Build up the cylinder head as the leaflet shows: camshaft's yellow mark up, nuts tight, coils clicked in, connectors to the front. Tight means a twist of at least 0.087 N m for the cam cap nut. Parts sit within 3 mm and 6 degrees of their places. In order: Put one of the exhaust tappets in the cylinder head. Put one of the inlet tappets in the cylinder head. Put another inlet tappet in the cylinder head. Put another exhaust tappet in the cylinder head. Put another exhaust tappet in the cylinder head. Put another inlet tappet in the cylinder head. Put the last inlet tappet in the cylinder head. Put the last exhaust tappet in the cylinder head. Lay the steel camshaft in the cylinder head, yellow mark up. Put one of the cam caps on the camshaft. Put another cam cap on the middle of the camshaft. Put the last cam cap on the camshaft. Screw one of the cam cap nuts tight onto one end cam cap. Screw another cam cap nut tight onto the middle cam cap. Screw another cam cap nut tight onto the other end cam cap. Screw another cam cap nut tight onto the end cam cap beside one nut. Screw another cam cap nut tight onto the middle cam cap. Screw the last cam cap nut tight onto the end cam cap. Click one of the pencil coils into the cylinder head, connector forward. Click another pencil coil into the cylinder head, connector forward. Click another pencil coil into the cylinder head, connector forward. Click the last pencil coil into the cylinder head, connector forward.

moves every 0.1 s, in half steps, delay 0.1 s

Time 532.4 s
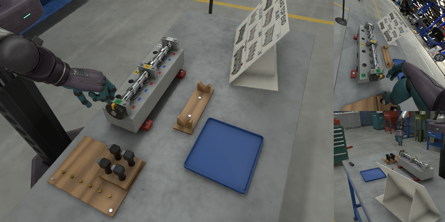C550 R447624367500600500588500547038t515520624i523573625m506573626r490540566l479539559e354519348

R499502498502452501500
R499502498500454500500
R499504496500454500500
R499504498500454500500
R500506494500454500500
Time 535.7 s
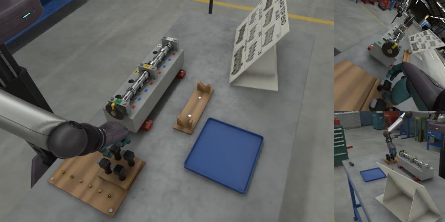C550 R455655348500600500545500589032t515523624i523571625m506570626r490540566l479539559e371561341

Rt500505500i500496500m500494499
Rt500505500i500496500m500494499
Rt500504500i500496500m500495500
Rt500499500i500495500m501500500
Rt500499500i500495500
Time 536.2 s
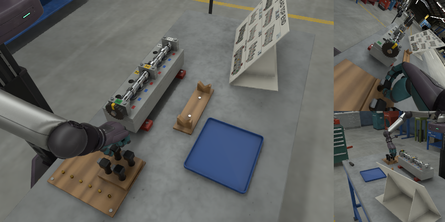C550 R455655348500600500545500589024t515526625i523565625m506565626r490540566l479539559e371560341

Ri500495500
Rt501511498i500498499m500495499r500500499
Rt502520494i499495498m499491497r500500497l500500498
Rt503526492i499491497m499489496l501500497
Ri499490496r500500497
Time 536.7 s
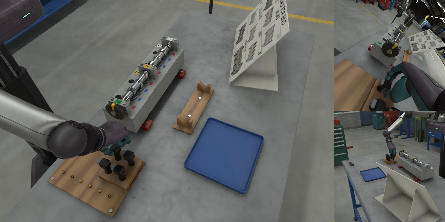C550 R455655348500600500545500589021t515529624i524564625m506564625r490540564l479539557e371561341

Ri498489496m499488495r500500497l501501497
Rr500500497
Rr500500497l500500498
Ri499489497r500500497l500500498
hold
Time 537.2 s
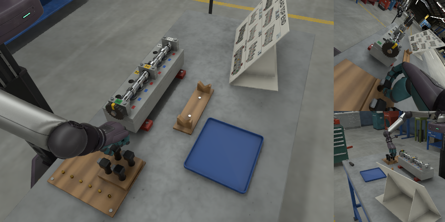C550 R455655348500600500545500589021t515529624i523564625m506564625r490540560l479540554e371561341

R498484501
R498460501t501523493r500501498l500501498
R497426503
R497396503
R487386519r499501499l500501499
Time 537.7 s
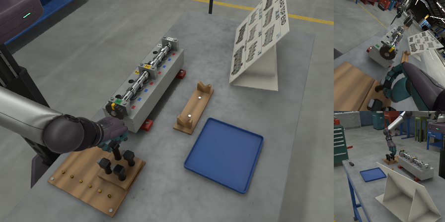C550 R454643348500600500545500589021t515529625i523564625m506564625r491541557l478541551e369554341

R470394544
R449418571e437428502
R435442593r500502499
R433460609
R443470617
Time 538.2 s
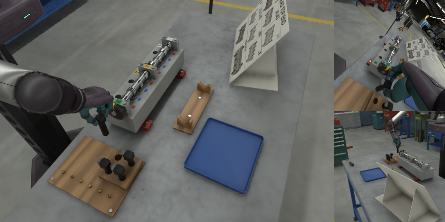C550 R443628365500600500545500589021t515529625i523564625m506564625r490543556l478542551e357538341

R464476625
R489482629
R514488630
R535494627
R550496625
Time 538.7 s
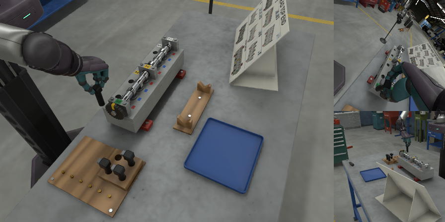C550 R443625389500600500545500589021t515529625i523564625m506564625r490543556l478542551e361528344

R557498622
R559498623e604488529
R557498622
R558498620
R560498619
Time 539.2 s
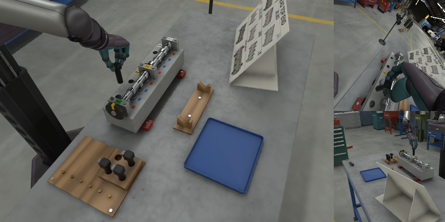C550 R457625417499600500545500589021t515529625i523564625m506564625r490543556l478542551e384525351

R560498619
R560498621
R560498621
R558496620
R559500616
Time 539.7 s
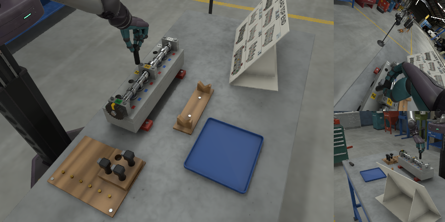C550 R471625443499600500545500589020t515529625i523564625m506564625r490543556l478542551e407522367

R560506611t500523492
R558514594
R549516573
R534514544
R517508523
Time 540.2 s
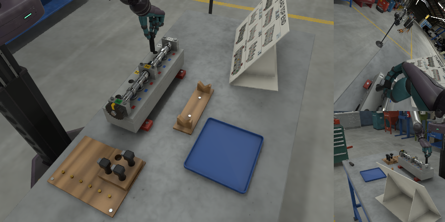C550 R482629459499600500545500589020t514529624i523564625m506564625r490543556l478542551e421525383

hold
hold
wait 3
R495496497
R495496495
hold
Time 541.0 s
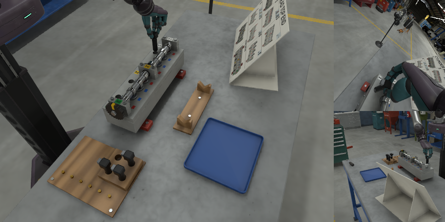C550 R482629460500600500545500589020t514529624i523564625m506564625r490543556l478542551e422525383

Rt502522492m500488495
hold
hold
R496502499502504499500
R496506499505508497500
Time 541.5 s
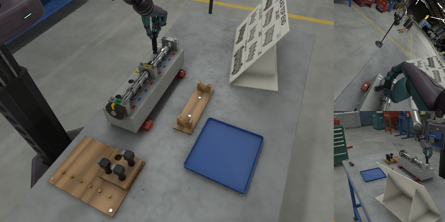C550 R482629460500600500545500589020t514528624i523564625m506564625r490543556l478542551e422525383

R494510498
R496510499
R496512499
R498512499
R498512499
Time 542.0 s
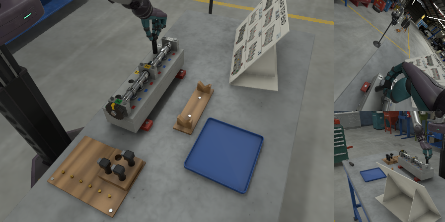C550 R482632459501600502548498588020t514528624i523564625m506564625r490543556l478542551e422527383

R498514499
R496514499
R496514499t503523493
hold
hold
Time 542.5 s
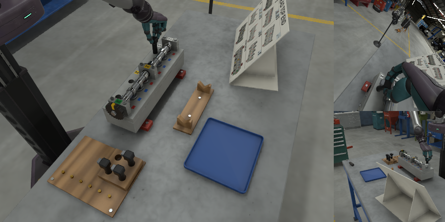C550 R482635460501600502548498588020t514528624i523564625m506564625r490543556l478542551e423529383

hold
hold
R499500498
R499502498
R499508498
R496512499
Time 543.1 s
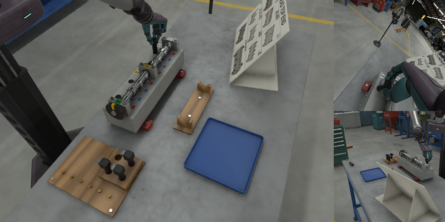C550 R482636459501600502548498588020t514528624i523564625m506564625r490543556l478542551e424530383

R496514499
R496516499
R497520497
R496522499
hold
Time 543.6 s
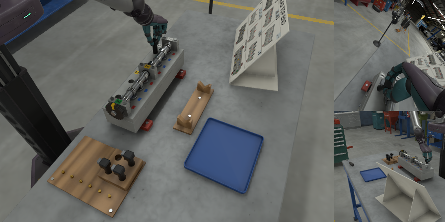C550 R482637460501600502548497588020t515528624i523564625m506564625r490543556l478542551e424531383

hold
R497508497
R495498497
R495492497
R497490497500502500500
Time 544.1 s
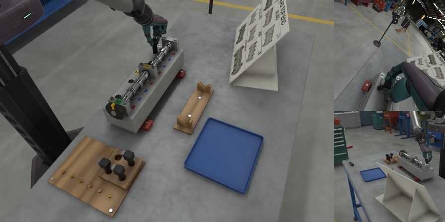C550 R482637459501600502548498588020t515528624i523564625m506564625r490543556l478542551e424530383

hold
R496492499
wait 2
R496496499t501512497i499495499m500494498
Rt501500500i500499500m500499500
Rt500498500i500502500m500502500
Rt500496500i500504500m500504500
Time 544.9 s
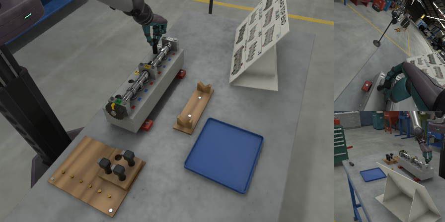C550 R482637459501600502549498587023t515527625i523565626m507565626r490543556l478542551e424529383

Rt500493499i500508499m500508499r500499502l500499501
R499494498t500494500i500507500r500497503l501498505
R497474495i500504500m500504500r500499505l500499504
R493450486t500499500r500499503l501498504
R480440458r500501505l500499504
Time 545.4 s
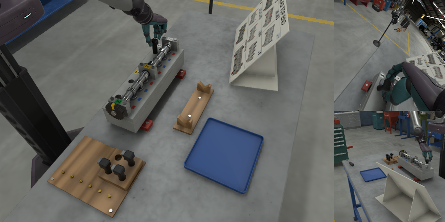C550 R482634459501600502549498587038t514520625i523573625m507573625r490541560l478540555e422527382

R466444423500498500500r500499505l501499504
R455464395r500499505
R450482380r500500502
R449494377498498501500r500500501l500500501
R449498377
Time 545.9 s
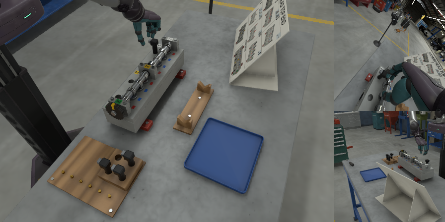C550 R475626441501600502548498588038t514520624i523573625m507573625r490540566l479539559e407524366

R450498375e407524420
R450498375500498500500e402528423
R450498373e398530430
R450498375499496502500
R449498377
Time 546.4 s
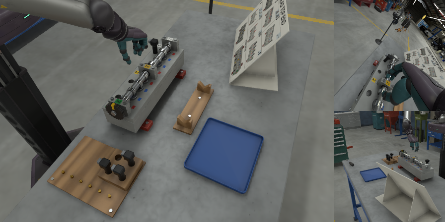C550 R465625414501600501547498588038t514520624i523573625m507573625r490540566l479539560e386528351

R450498375
R450498375
R450496375
R449498377498498501500
R451498376
